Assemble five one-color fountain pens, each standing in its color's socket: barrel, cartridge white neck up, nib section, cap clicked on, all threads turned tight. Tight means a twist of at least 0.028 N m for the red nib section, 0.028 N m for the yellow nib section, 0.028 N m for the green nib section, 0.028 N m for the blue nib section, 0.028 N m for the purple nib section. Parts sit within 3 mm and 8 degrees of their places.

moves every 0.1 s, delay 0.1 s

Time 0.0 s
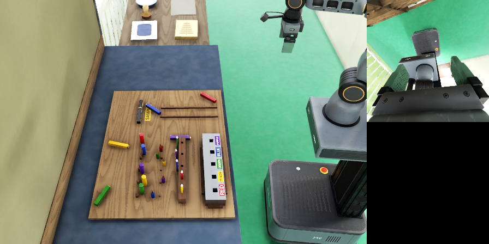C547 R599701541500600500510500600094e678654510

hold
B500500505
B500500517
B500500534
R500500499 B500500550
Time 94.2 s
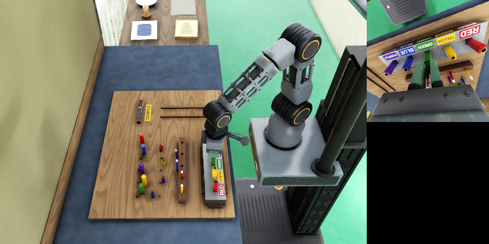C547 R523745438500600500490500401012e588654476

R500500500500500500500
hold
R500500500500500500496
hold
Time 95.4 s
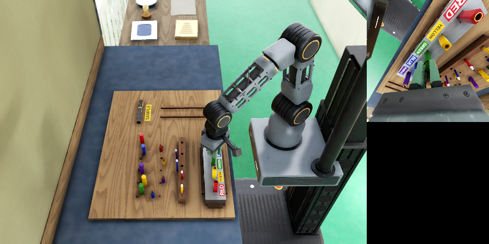C547 R523745438500600500421500439012e588654475

R500500500500559500500
R500500500500559500500
R500500500500560500500
R500500500500560500500
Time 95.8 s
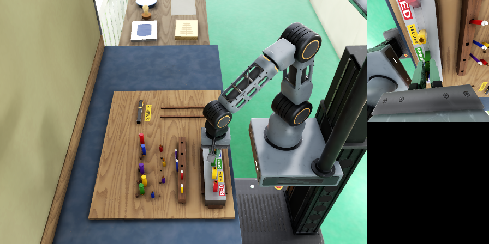C547 R523745438500600500403500524012e588654475

R500500500500559500500
R500500500500559501500
R500500500500559501500
R499500500500559500500
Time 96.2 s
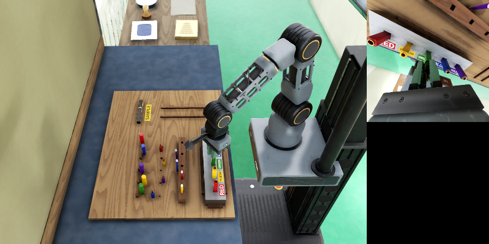C547 R523745437500600500458499591012e588654475

R499500500499560500500
R500500501500560500500
R500500501500559500500
R500500500500559500500
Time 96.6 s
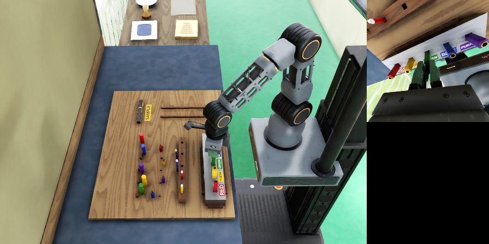C547 R523745438500600500544500590012e587654475

R500500500500560500500
R500500500500560500500
R500500500500559500500
R500500500500559500500
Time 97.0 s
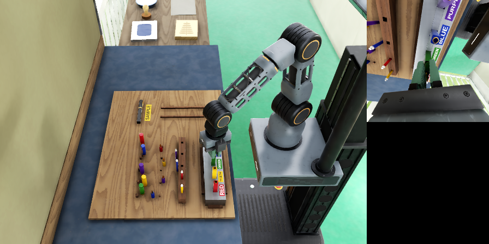C547 R523745438500600500598500521012e587654475

R500500500500555500510
R500500500500535500507
hold
hold
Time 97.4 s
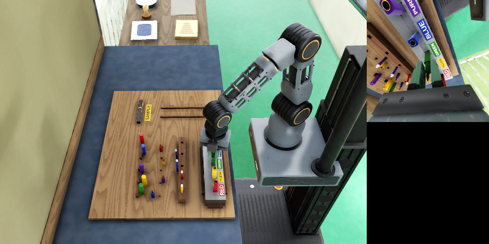C547 R523745438500600500595500468019e587654475

R500500500500496500500
R500500500500475500500
R500500500500453500500
R500500500500442500500
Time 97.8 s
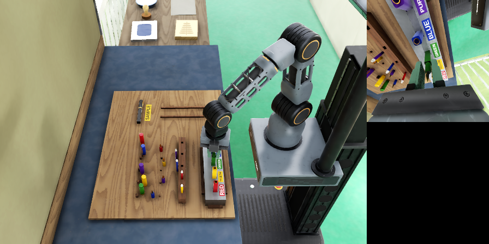C547 R523745438500600500600500504019e587654475

R500500500500441500500
R500500500500441500500
R500500500500440500500
R500500500500440500500
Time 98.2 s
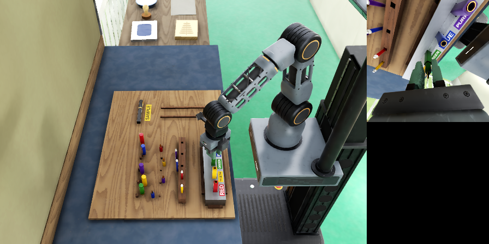C547 R523745437500600500559500581019e587654475

R500500501500441500500
R500500501500441500500
R500500500500441500500
R500500500500440500500
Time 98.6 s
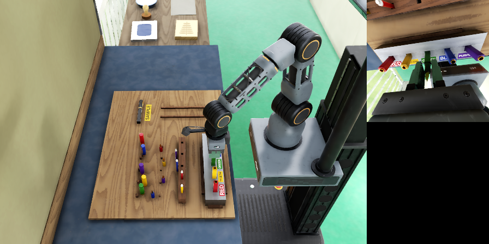C547 R523745438500600500474500597019e587654475

R500500500500440500500
R500499500500441500500
R500499500500441500500
R500500500500440500500
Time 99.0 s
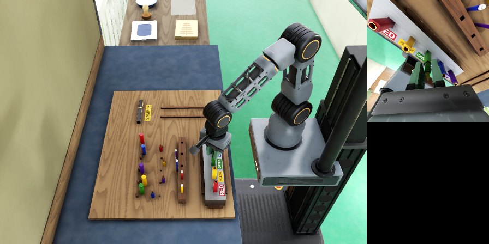C547 R523745438500600500408500540019e588654475

R500500500500441500500
R500500500500441500500
R500500500500441500500
R500500500500440500500
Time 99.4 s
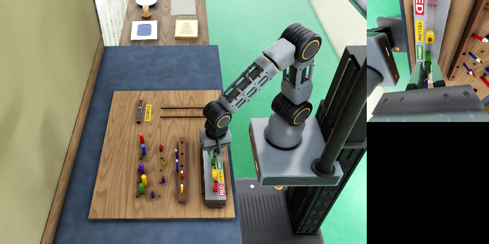C547 R523745438500600500411500453019e587654475

R500500500500440500500
R500500500500441500500
R500500500500445500490
R500500500500465500500
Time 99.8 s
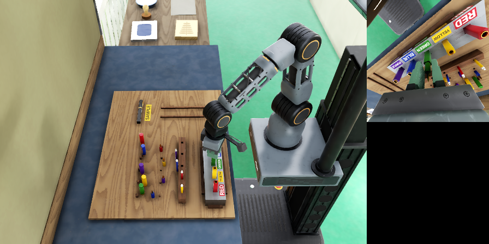C547 R523745437500600500479500402019e587654475

hold
hold
hold
hold
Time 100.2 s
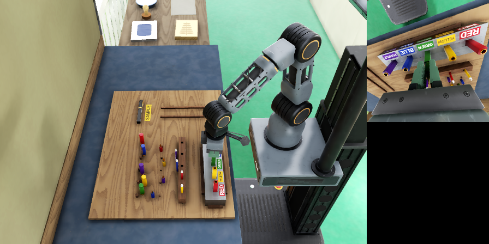C547 R523745437500600500490500401011e587654475

hold
R500500500500500500497
R500500500500500500497
R500500500500500500497
R500500500500500500497
R500500500500504500497
R500500500500525500497
R500500501500547500497
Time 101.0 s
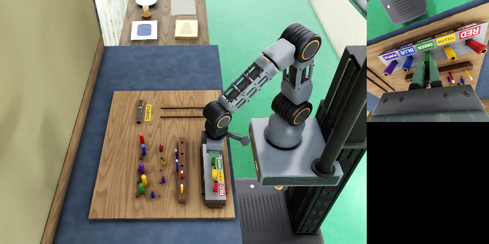C547 R523745437500600500482500402011e587654475

R500500501500557500497
R500500500500559500497
R500500500500559500497
R500500500500559500497
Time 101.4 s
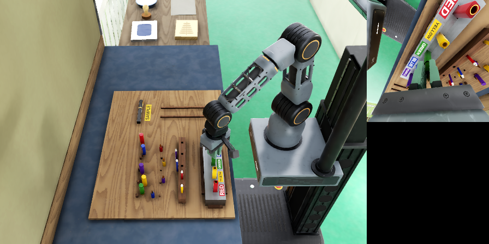C547 R523745438500600500415500448011e587654475

R500500500500560500497
R500500500500560500497
R500500500500559500497
R500500500500559500497
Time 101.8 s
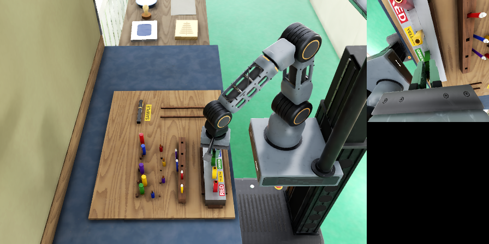C547 R523745438500600500406500534011e588654475

R500500500500560500497
R500500500500560500497
R500500500500559500497
R500500500500559500497
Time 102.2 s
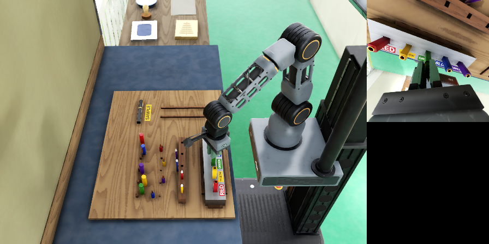C547 R523745438500600500468500595011e588654475

R500500500500559500497
R499500500500559500497
R499500500500560500497
R500500500500560500504
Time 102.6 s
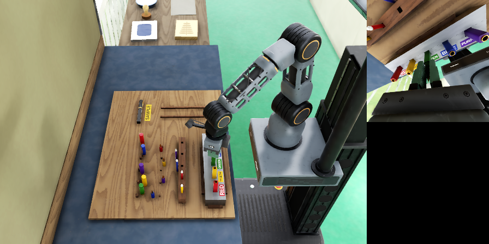C547 R523745438500600501554499584011e587654475

R500500500500559501500
R500500500500559501500
R500500500500560500500
R500500500500556500510
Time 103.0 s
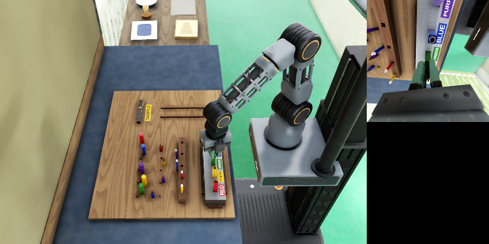C547 R523745437500600501599500510011e587654475

R500500500500534500508
R500500500500512501500
hold
hold
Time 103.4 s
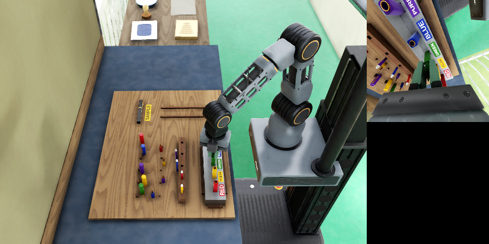C547 R523745437500600500595500468014e587654475

hold
R500500500500496500500
R500500500500475500500
R500500500500452500500
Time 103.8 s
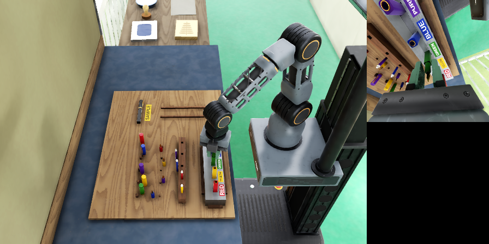C547 R523745437500600500597500475019e587654475

R500500501500442500500
R500500501500441500500
R500500500500441500500
R500500500500441500500
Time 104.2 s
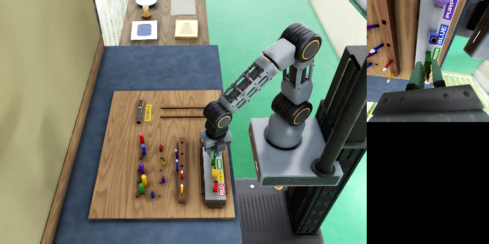C547 R523745438500600500582500557019e588654475

R500500500500441500500
R500500500500440500500
R500500500501440500500
R500500500501441500500
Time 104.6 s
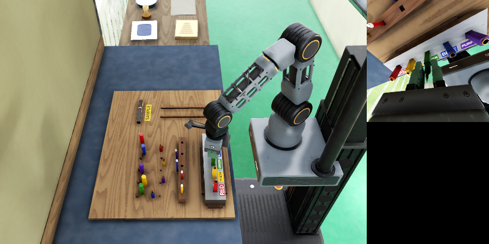C547 R523745438500600500507500600019e588654475

R500500500500441500500
R500500500500441500500
R500500500500441500500
R500500500500440500500
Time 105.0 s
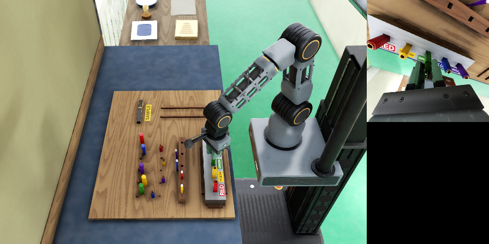C547 R523745438500600500427500568019e588654475

R499500500500440500500
R500500500500441500500
R500500500500441500500
R500499500500440500500
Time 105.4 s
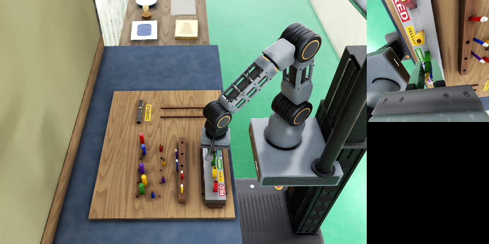C547 R523745438500600500401500485019e587654475

R500499500500440500500
R500500500500441500500
R500500500500441501500
R500500500500445501489
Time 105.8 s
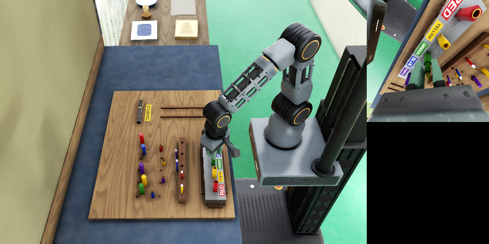C547 R523745437500600500450500413019e587654475

R500500500500465500500
hold
hold
hold
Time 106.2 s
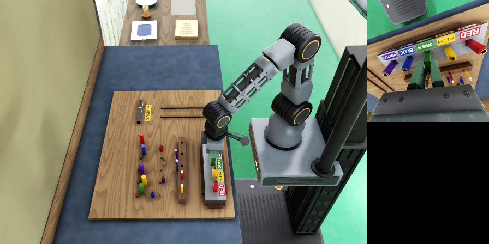C547 R523745437500600500490500401012e587654475

hold
R500500501500500500496
hold
hold
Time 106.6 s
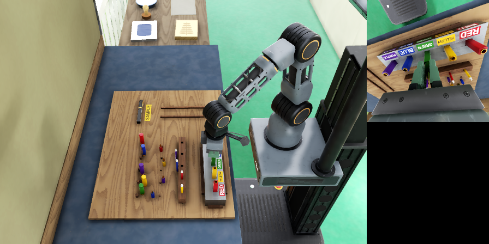C547 R523745438500600500490500401011e587654475

R500500500
hold
R500500500501504500500
R500500500500524500500
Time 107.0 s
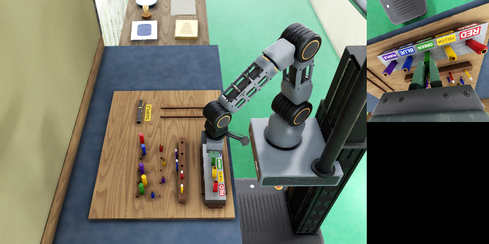C547 R523745438500600500487500401011e587654475

R500500500500546500500
R500500500500556500500
R500500500500558500500
R500500500500558500500
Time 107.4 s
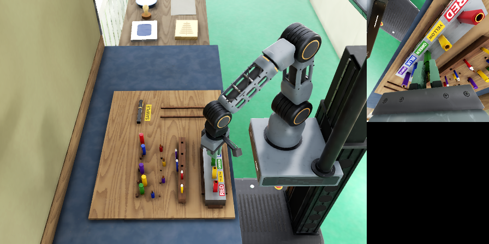C547 R523745438500600500422500438011e587654475

R500500500500558500500
R500500500500558500500
R500500500500558500500
R500500500499558500500
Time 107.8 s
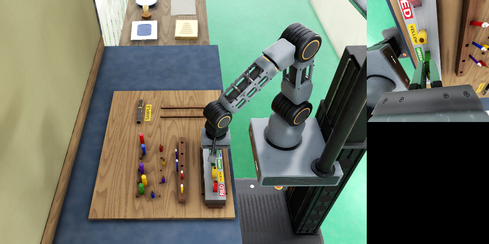C547 R523745438500600501402500520011e587654475

R500500500499558500500
R500500500500558500500
R500500500500558500500
R500500500499558500500
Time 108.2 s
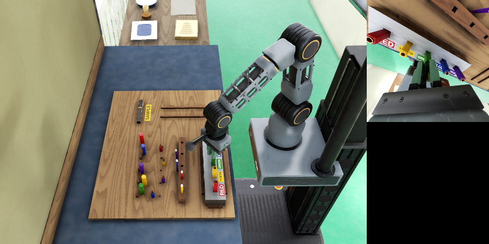C547 R523745438500600501453499588011e587654475

R500500500499558500500
R500500500500558500500
R500500500500558500500
R500500500500558500500
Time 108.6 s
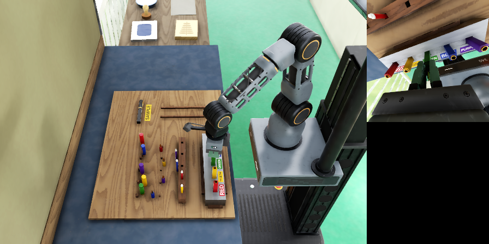C547 R523745438500600500537500593011e587654475

R500500500500558500500
R499500500500558500500
R499500500500558501500
R500500500500558501500
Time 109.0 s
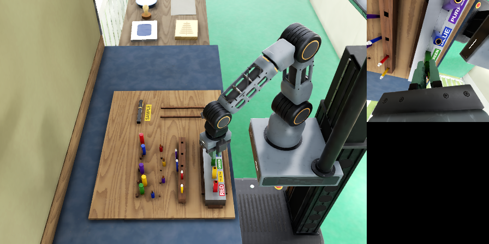C547 R523745438500600501595500531011e587654475

R500500500500558500500
R500501500499559500500
R500501500500555500515
R500500500500535500500
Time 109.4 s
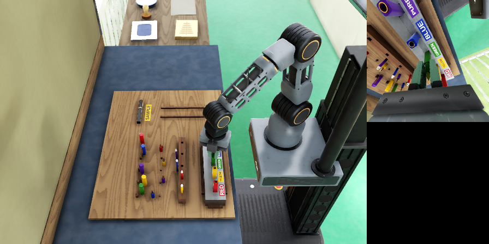C547 R523745438500600500586500449012e587654475

hold
hold
hold
hold
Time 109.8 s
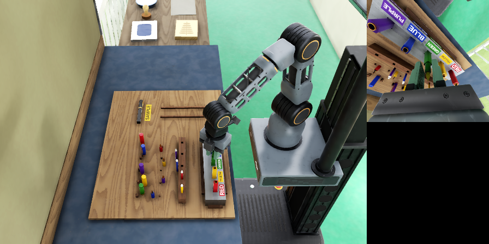C547 R523745438500600500580500440027e587654475

hold
hold
R500487500
R500474500
R500469500
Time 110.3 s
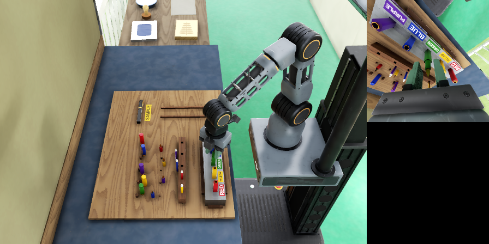C547 R523740438500600500580500440027e590654477

R496473499
R483484494500498500500
R468494488500495500500
R455503483500490500500
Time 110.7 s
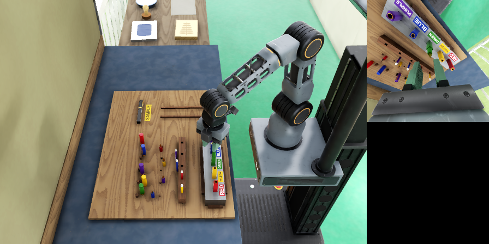C547 R516732435500600500582500443027e586655475

R449508480500486500500
R448511480500484500500
R448512480500484501500
R447514480500484501500
